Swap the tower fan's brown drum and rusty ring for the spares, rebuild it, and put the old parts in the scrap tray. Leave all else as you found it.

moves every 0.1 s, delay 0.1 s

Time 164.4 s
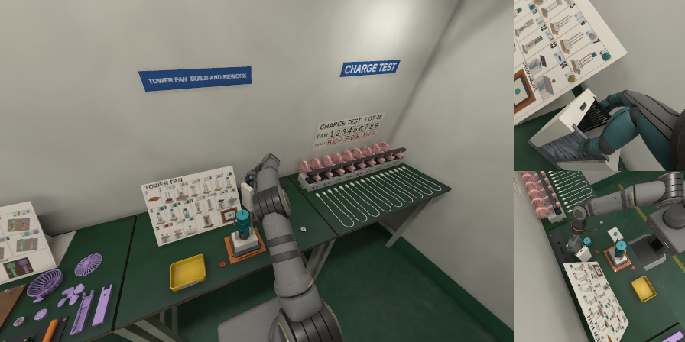C537 R492652423500600500433500575057t513505605i520575605m505575605e507586329

R500509500
hold
hold
hold
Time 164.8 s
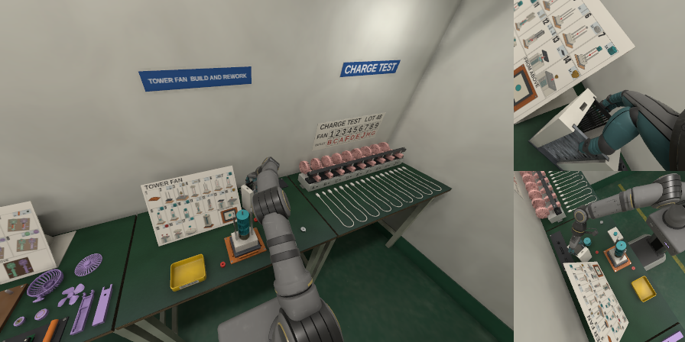C537 R492655423500600500433500575057t513505605i520575605m505575605e507587330

Rt503543488
hold
Rt503541489i499479498m499477495
Rt501521498i499490500m500488499
Rt500499500i499500500m500500501
Ri500501500m500501500
Rt500499500i500502500m500502500
Rt500499500i500502500m500502500
Rt500498500i500503500m500503500
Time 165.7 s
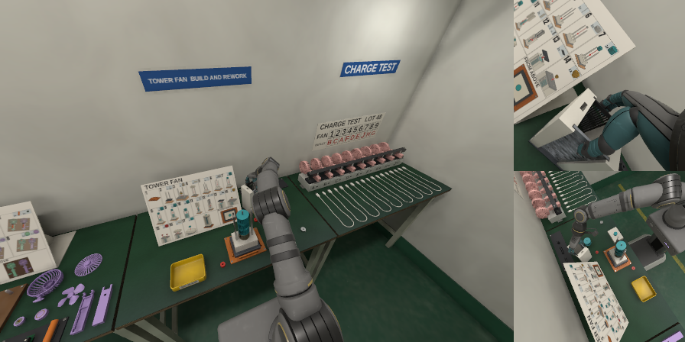C537 R492655423500600500433500575064t512501604i520578605m505578606e507587330

Rt500491499i500508500m500508500
Rt500490499i500509499m500511499
Rt500494500i500507499m500507499
Ri500502500m500501499
Rt500501501i500499501m500497500
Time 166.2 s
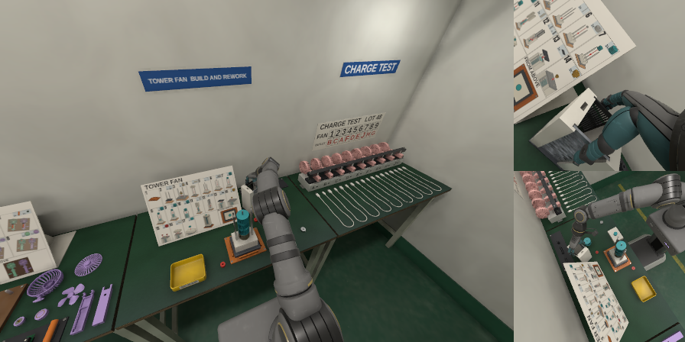C537 R492655423500600500433500575081t512492604i520588605m505587605e507587330

Ri500497500
Ri500497500
hold
hold
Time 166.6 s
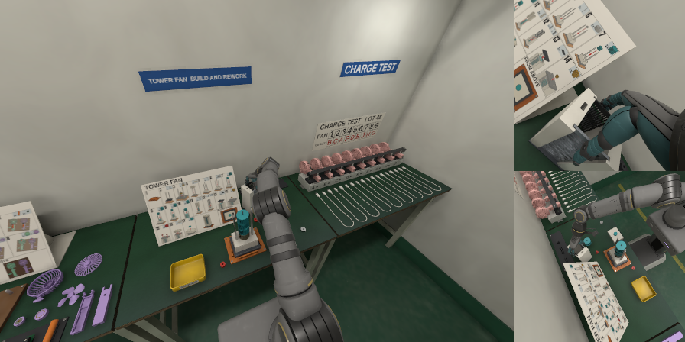C537 R492655423500600500433500575078t512494604i520584605m505585605e507587330

hold
hold
Rt500501500
R501499499
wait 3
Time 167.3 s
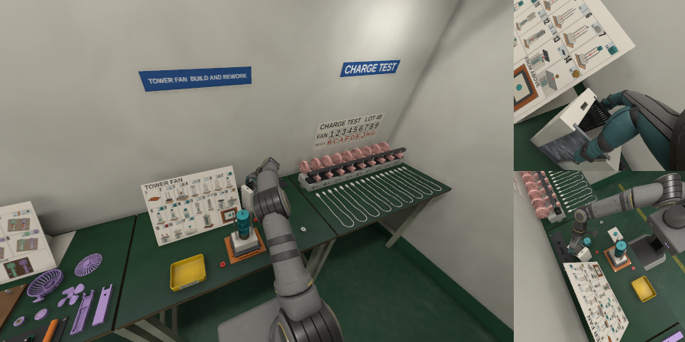C537 R492655422500600500433500575077t512494604i520584605m505585605e507587330

R500488500t500503500i500495500m500497500
R500476500t500505500i500494500m500495500
R501470499t500505500i500495500m500495500
R502474495499500501500t500501500i500499500m500499500
R505482484496502505500t501511501i500494501m500495500
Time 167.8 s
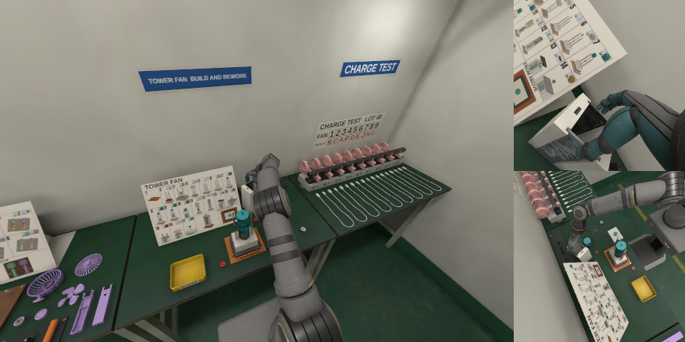C537 R492649422500600500433500575068t512499605i520579605m505580605e507585329

R507488470492503509500t500502500i500499500m500498500
R511492455488505514500t500508500i500496500m500496500
R513495445485506518500t500497499i500502500m500501500e511468477
R513496440483507521500m500501500e513470476
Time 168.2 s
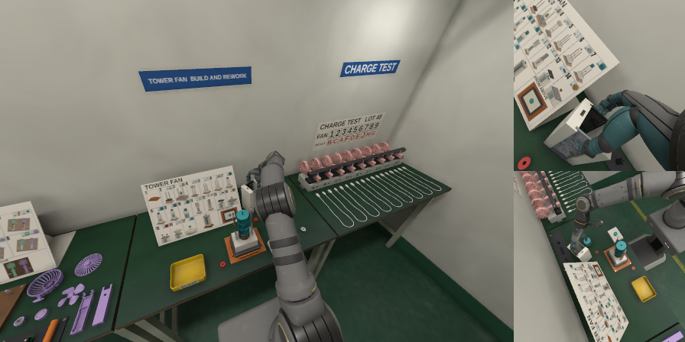C537 R495644411488599491437499577058t513506605i520575605m505577605e510574322

R513497439482508523500m500501500
R511497441482508525500
R510497445482508526500
R507497451482508527500t500499500
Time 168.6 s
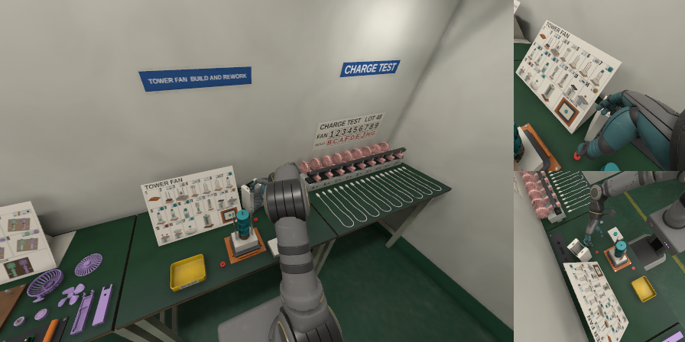C537 R498642390460588475445499583063t513502604i520577606m505578605e516565314

R504497457483508527500
R500497464483508528500
R497498470484508528500
R495498478485508529500
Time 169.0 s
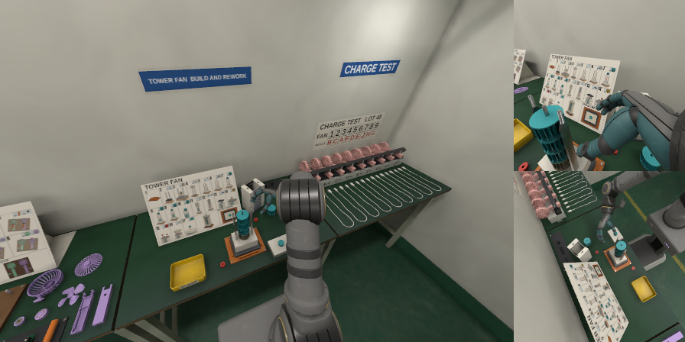C537 R498640375432564465454499589064t513501604i520577606m505578605e521564313

R494499484487508528500
R495499490490507523500
R495500493492505517500
R497500496495503510500
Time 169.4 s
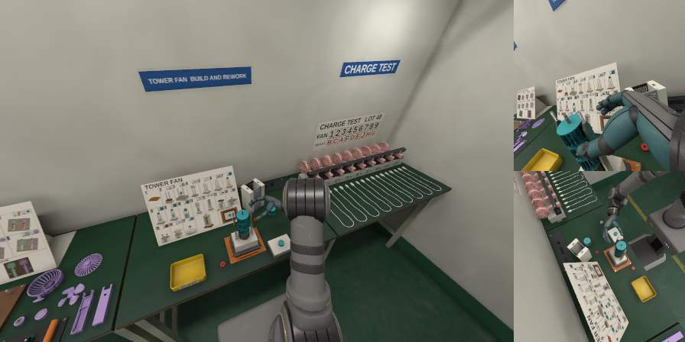C537 R495639369413535465462500593064t513501604i520577606m505578605e524567317

hold
R499500500499500502500
R500500500500500501500
hold
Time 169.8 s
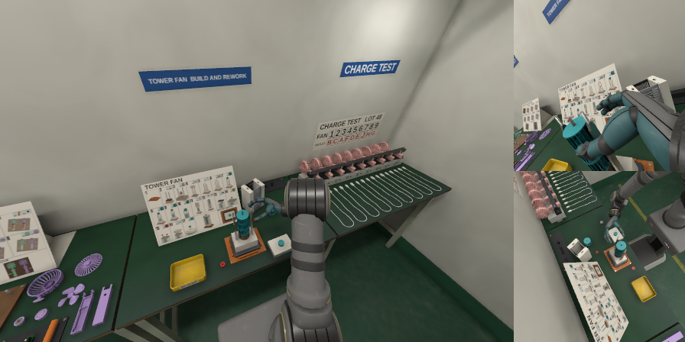C537 R494639368411528465464500593064t513501604i520577606m505578605e524568318

hold
hold
R491502497
R483504495500501500500
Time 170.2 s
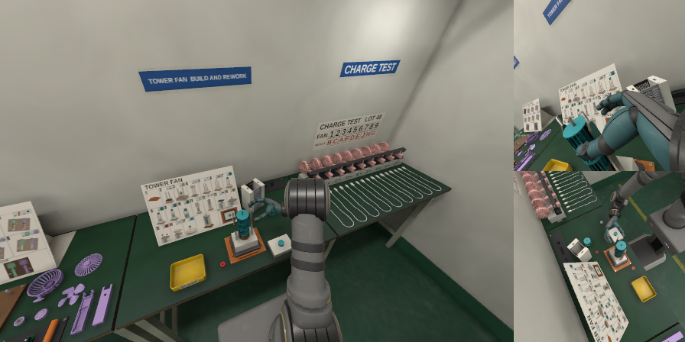C537 R495639368410528465464500593064t513501604i520577606m505578605e524568318

R478506493e489498497
R480505493
R483505494
R486504495
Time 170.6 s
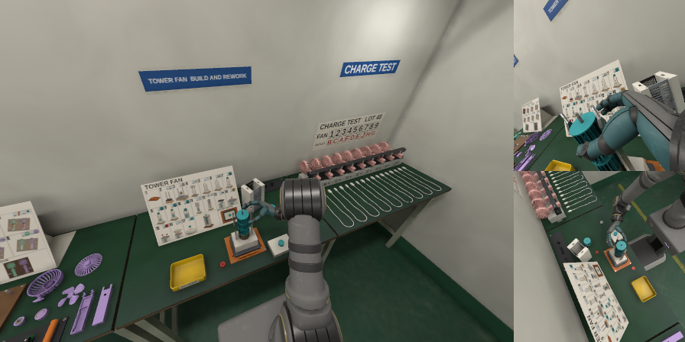C537 R487641366410528466465500594064t513501604i520577606m505578605e521567317

R490503496
hold
hold
hold
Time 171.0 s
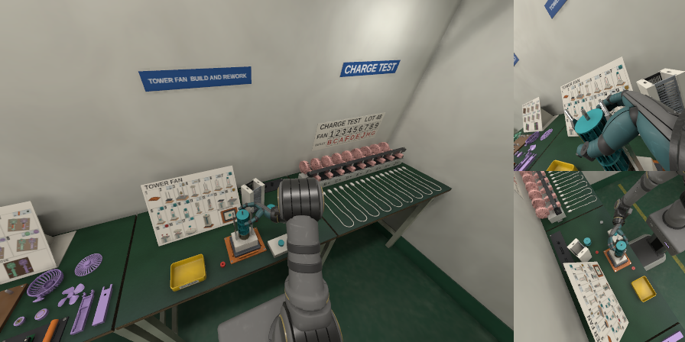C537 R484642365410527466465500594064t513501604i520577606m505578605e520567316

hold
Rt500506500i500496500m500495500
hold
Rt500506500m500495500
Rt500505500i500496500m500495500
Rt500505500i500496500m500495500
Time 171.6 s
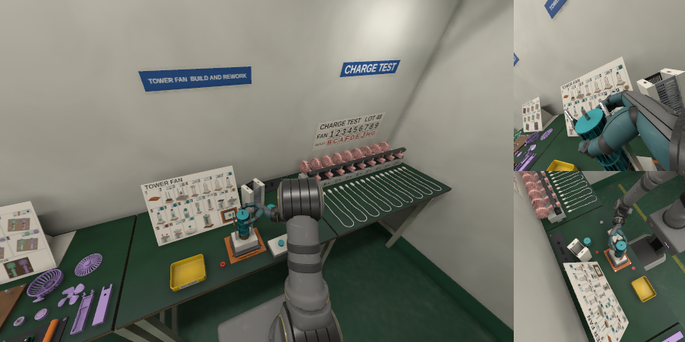C537 R484642365410528466465500594053t513507604i520574606m505573605e520567316

Rt500505500i500496500m500495500
Rt500501500i500496500m500495500
Ri500496500m500501500
Ri500496500m500501500
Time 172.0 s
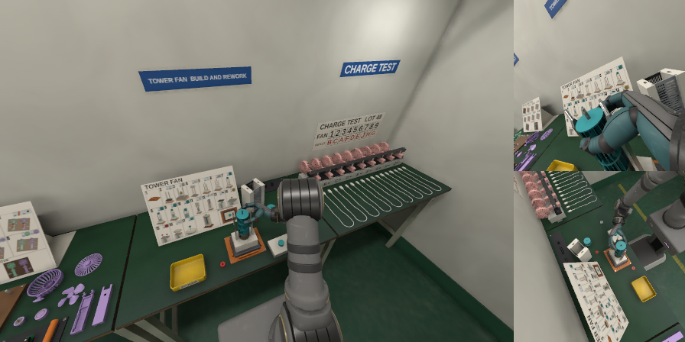C537 R484642365410528466465500594047t513509604i520569606m505568606e520567316

Rt500504500i500500499m500498500
Rt500509500i500499500m500495499
Rt501513499i500496500m500493499
R500495500m500494499
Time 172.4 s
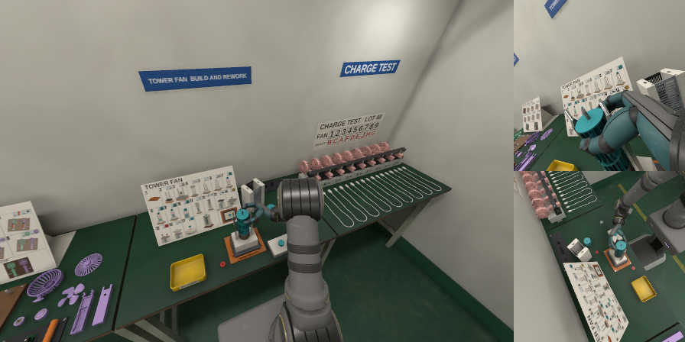C537 R484642365410528466465500594046t513510605i520569605m505569605e520567316

R500487500i500494500m500493499
R500475500
R500463501t500511499
R501457501
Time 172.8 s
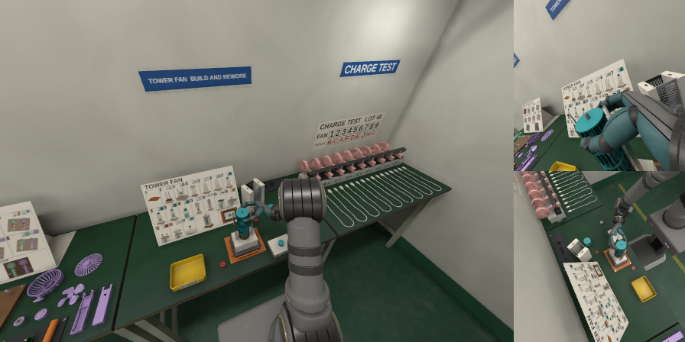C537 R484636365410528466465500594045t513510605i520568606m505568605e521563311

R501458501
R506464502500503500500
R515473506500508500500
R527483512500514500500
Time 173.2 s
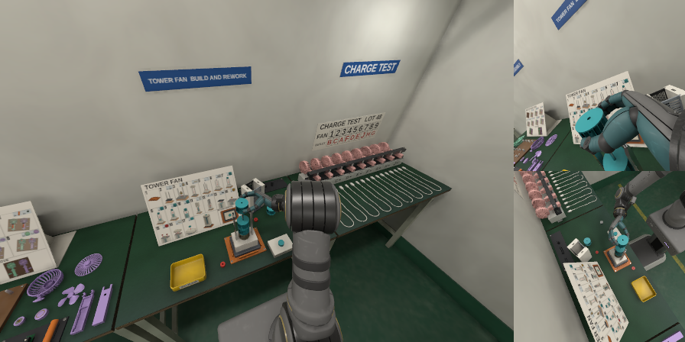C537 R485623365410528468466500594045t513510605i520568606m505568605e522557302

R538492519500520501500
R543505526500523501500
R542520531500524500500
R536535534500522500500
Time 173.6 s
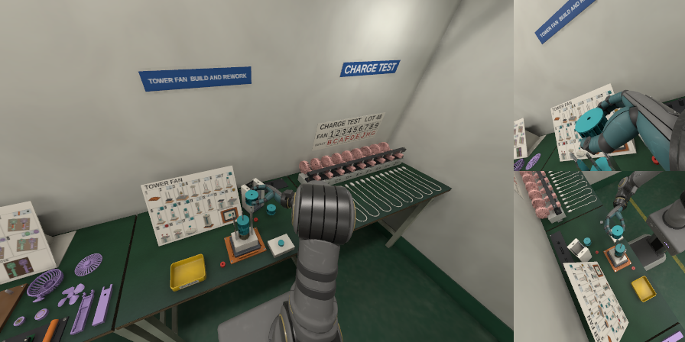C537 R498621373404527490489500599045t513510605i520568606m505568605e525557301

R530545534500520500500
R526550535500518500500
R523551536500518500500
R521550539500517499500
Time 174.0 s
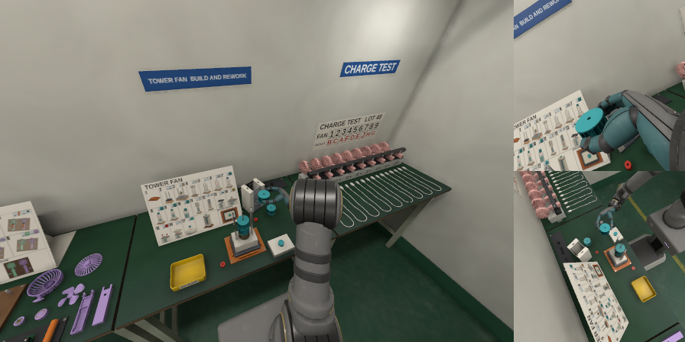C537 R508636385404527512512500599045t513510605i520568606m505568605e526566315

R519549541500517499500
R518547543500517500500
R516546545500517500500
R515544547500517500500e498542528
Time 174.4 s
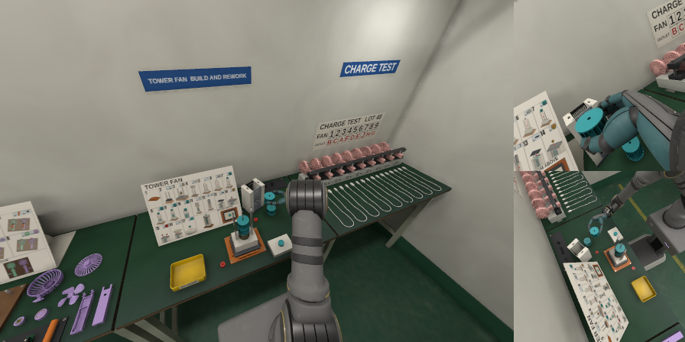C537 R515650398408527528529500596045t513510605i520568606m505568605e527575325

R513543549500516500500
R511542550500516500500
R510541551500516500500
R509540551500515500500
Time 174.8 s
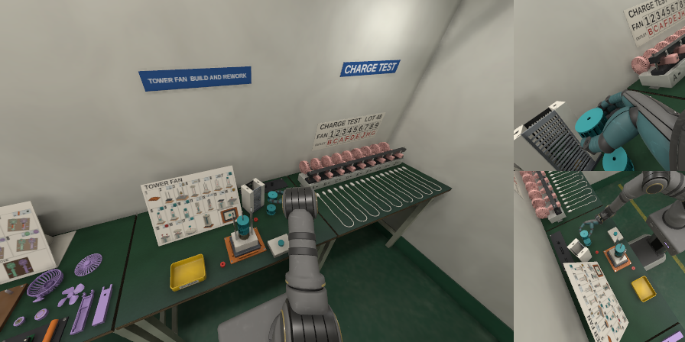C537 R521667418416527547548500587045t513510605i520568606m505568605e527594335

R508539549500515499500t501512499i499495499
R506536540500512499500
R504532527500508500500e506540504
R502524514e509527503
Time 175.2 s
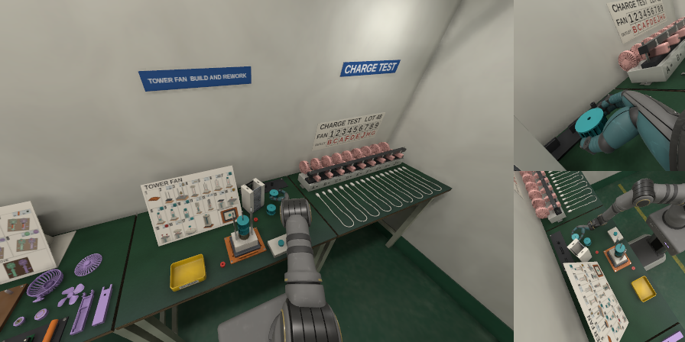C537 R524680434424527559561500579045t513510605i520568605m505568605e528611339

R501514506500502500500e507515500
R500506503e505507500
Re503502499
hold
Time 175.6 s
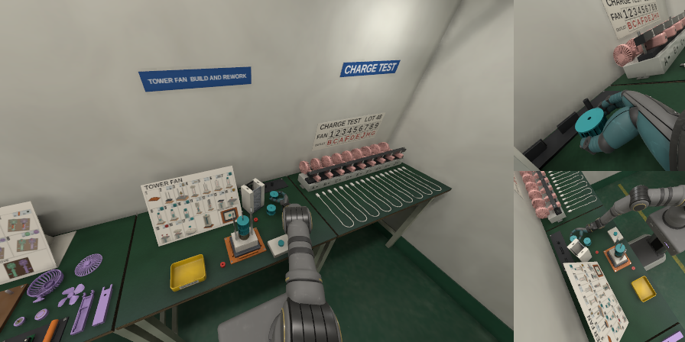C537 R524686436425527561563500578045t513510605i520568605m505568605e530616339

hold
hold
hold
R500502499498500497500
R499505498497500495500
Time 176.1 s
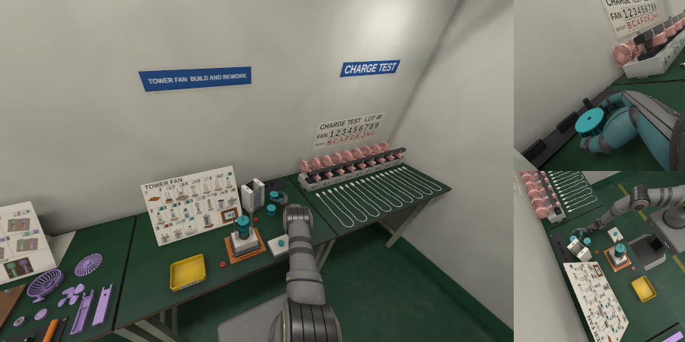C537 R524686436425528561563500578045t513510605i520568605m505568605e530615339

R499507498497500495500
R499508499
R500506500
hold
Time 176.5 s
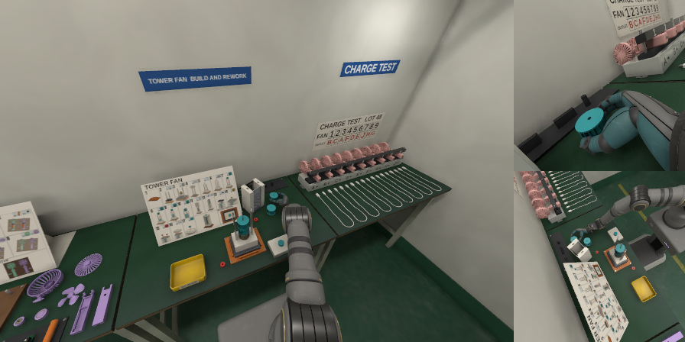C537 R524688436427533560563499578045t513510605i520568605m505568605e529616339

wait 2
Rt500506500i500498500m500497500
Rt499500500i500499500m500499500
Rt500499500i500501500m500501500
Rt500499500i500502500m500502500
Rt500498500i500503500m500503500
Rt500497500i500503500m500503500
Rt500492500i500508500m500508500
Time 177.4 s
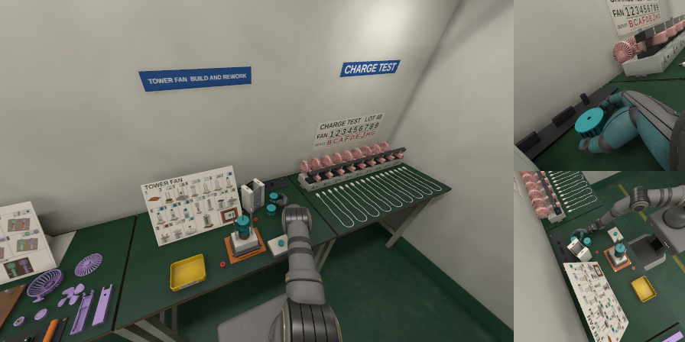C537 R524689436427533560563499578049t513508605i520570605m506570606e529616339

Ri500508500m500508500
hold
Rt499498500i500502500
hold
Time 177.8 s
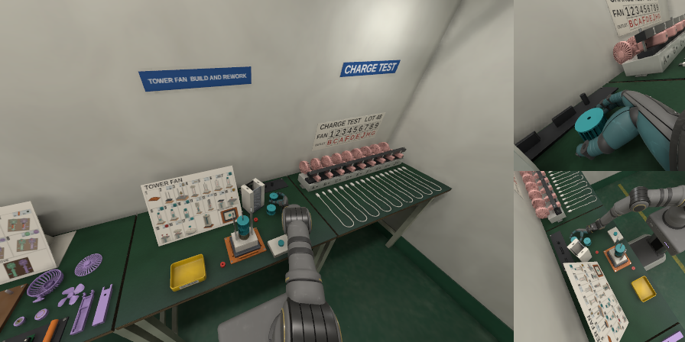C537 R524689436427533560563499578066t513500605i520579605m506579606e529616339

hold
R508492493t500501500i500499500m500499500
R516483487t500502500i500498500
R520476484t500500499i500499500
R516475484t500502500i500499500m500499499
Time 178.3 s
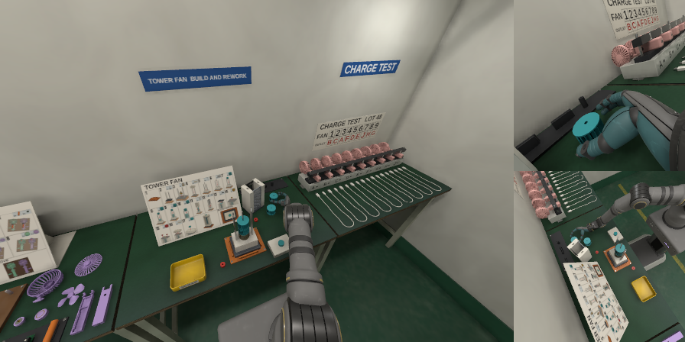C537 R527686433427533560563499577064t513501605i520577605m506578606e530613339

R507476483500496500500t500500499i500501500
R496478479500492501500t500499500
R485478470500485501500t500499500
R477476460500479501500
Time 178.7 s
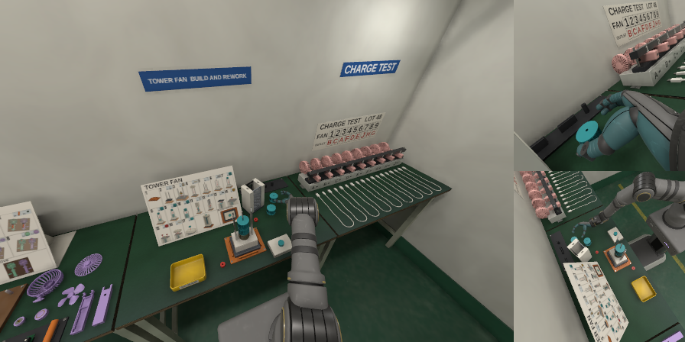C537 R528677425423533554557499582064t513501604i520578605m506577605e532600337

R472474453500475501500i500499500
R470473450500474502500
R469474450500473502500
R469473450500473502500
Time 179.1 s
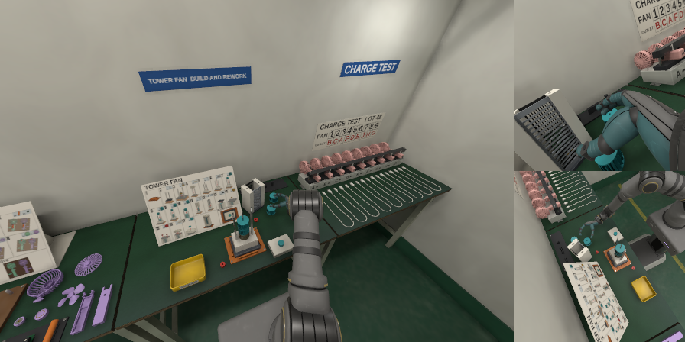C537 R518668408410532530531500595064t513501604i520577605m506577605e531589333

R469474450500473502500
R469473450500473502500
R470474450500474502500
R470474451500475502500
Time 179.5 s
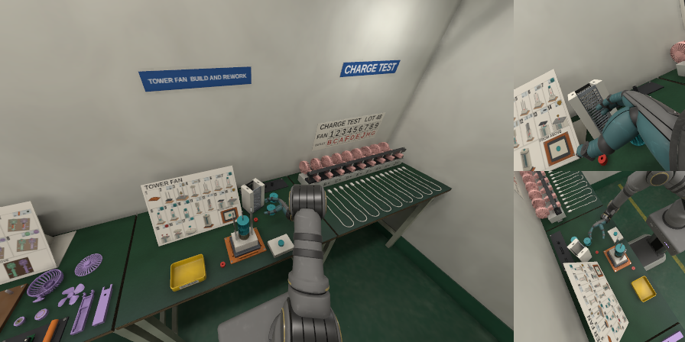C537 R508659392405530505505500600064t513501604i520577605m506577605e530583330

R470475453500475502500
R472477457499475502500
R477481464499478501500
R483485473499483501500
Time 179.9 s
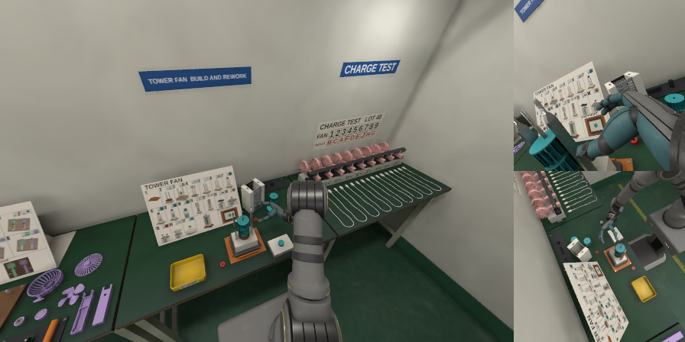C537 R497650373407528475474500596064t513501604i520577605m506577605e527574324

R489491484
R494495492500495501500
hold
hold
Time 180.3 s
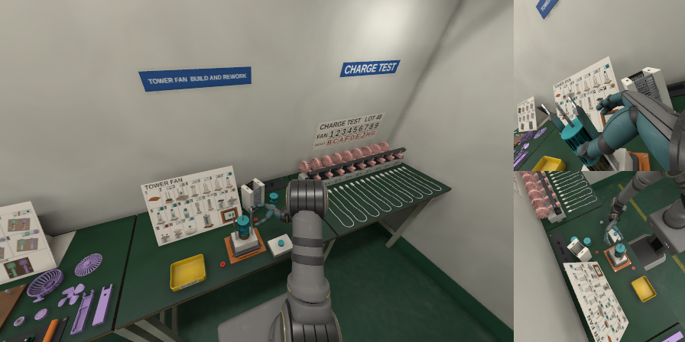C537 R495648369410527467465500594064t513501604i520577605m506577605e526573322

R500500500500499500500
hold
hold
hold
R491502497
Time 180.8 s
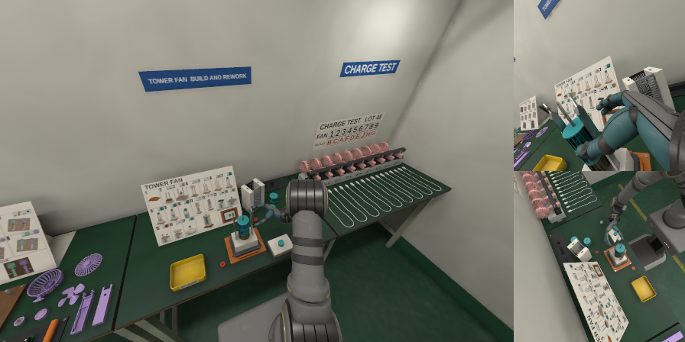C537 R495648368410527466464500593064t513501604i520577605m506577605e526573323

R483505494
R479506492
R480506493500499500500
R483505493
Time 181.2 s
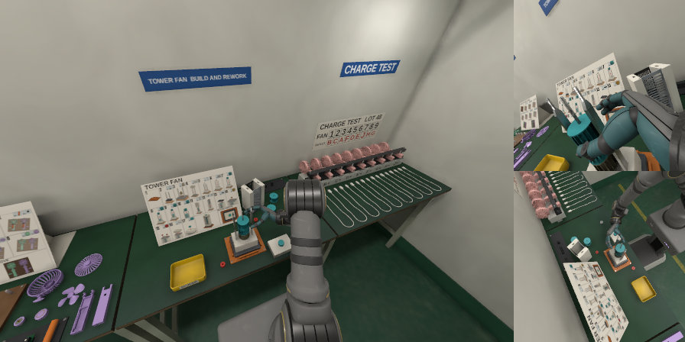C537 R489650366410527466464500593064t513501604i520577605m506577605e524572322

R485504494
R490503496
hold
hold
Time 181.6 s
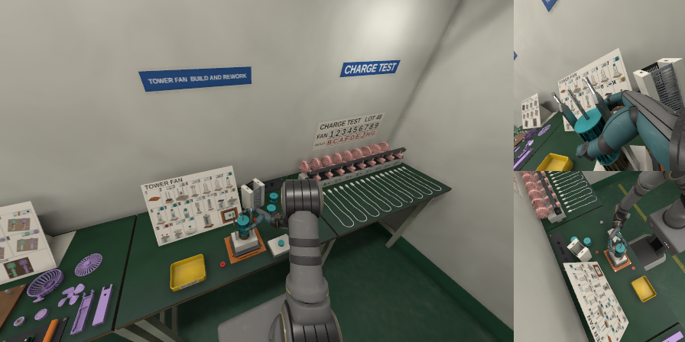C537 R485651365410527465464500593064t513501604i520577605m506577605e523572322

hold
Rt500503500i500497500m500497501
Rt500505500i500495500m500495501
Rt500505500i500495500m500495500
Rt500505500i500495500m500495500
Rt500505500i500495500m500495500
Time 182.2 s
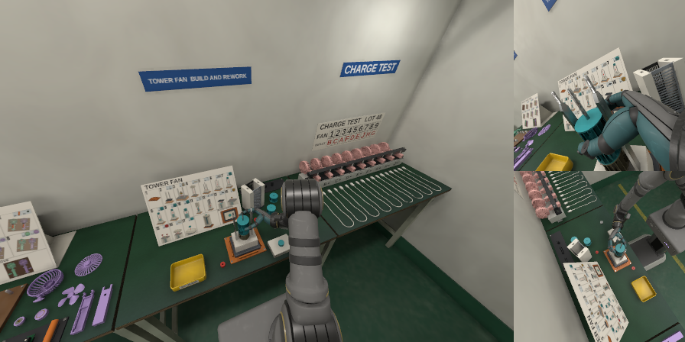C537 R485651365410527465464500593055t513505604i520572605m505572605e523572322

Rt500505500i500495500m500495500
Rt500505500i500495500m500495500
Rt500499500i500499500m500498500
Rt500504500i500499500
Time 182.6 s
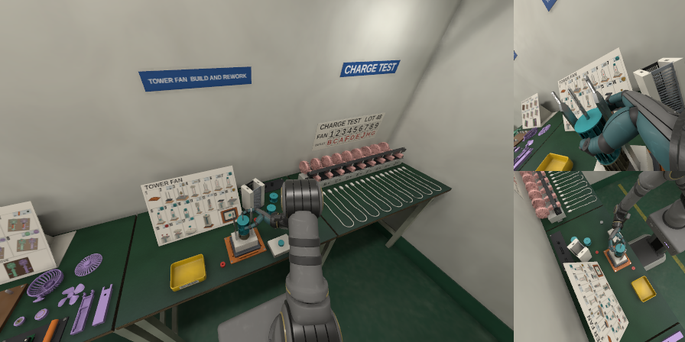C537 R485651365410527465464500593047t513508604i520568605m505568605e523572322

Rt500509499i500497499m500497499
R500498500t500513499i500496500m500496499
R500491500i500495500m500495499
R500482500t501512499i499494500m500493499
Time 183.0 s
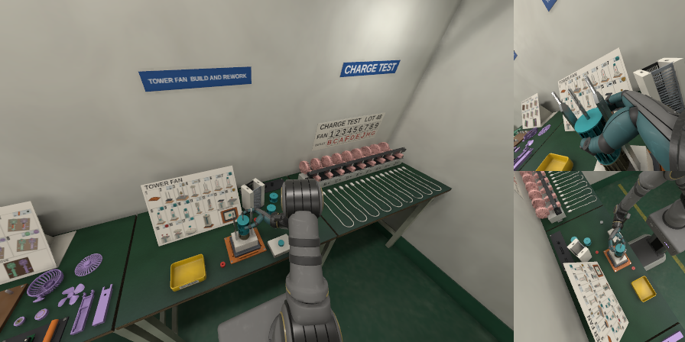C537 R484651365410527465464500593045t513510604i520568605m506568605e523572322

R500469501i499493499
R500459501
R500452500
R500449500
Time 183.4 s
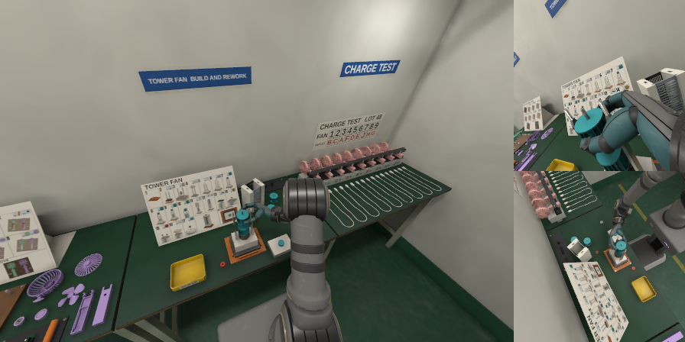C537 R484640365410528465464500593045t513510604i520567605m506567605e523567316

R500453500
R501460502500501500500
R505472509500504500500
R511483519500508500500
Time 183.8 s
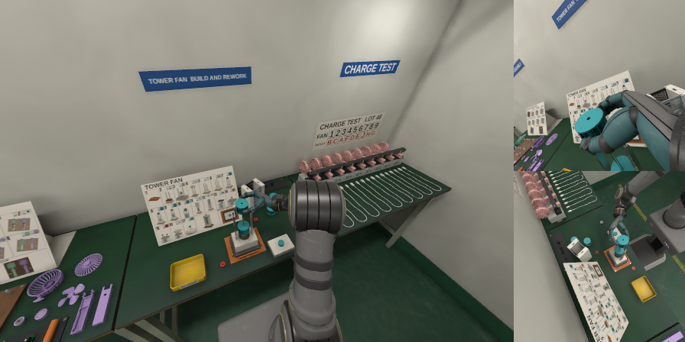C537 R485623366410528467465500594045t513510604i520567605m506567605e523558303

R520494533500514501500
R527503545500519501500
R531512551500522500500
R531519553500523500500
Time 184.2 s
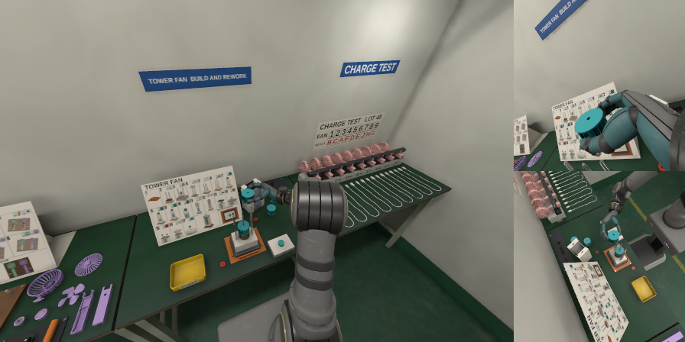C537 R493623379405527484484500599045t513510604i520567605m506567605e525560307

R531523553500523500500
R531524553500524500500
R530524552500524500500
R530524552500524500500
